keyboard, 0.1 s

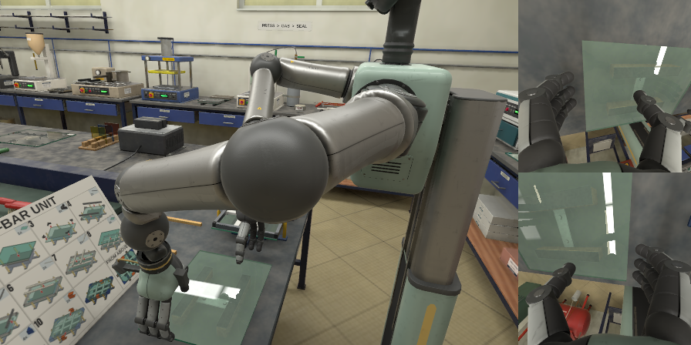R -19 509 738, -8 97 -25, 26 26 93, 90, tips 0 -55 145, 23 53 147, 0 53 147, -23 52 147. L -165 510 527, 7 97 24, 27 -25 93, 89, tips 0 54 145, 23 -52 147, 0 -53 147, -23 -52 147. Base. Camera 1456, 1 36 93, 100 -3 0

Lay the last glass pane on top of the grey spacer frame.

L> d1 r1 w1
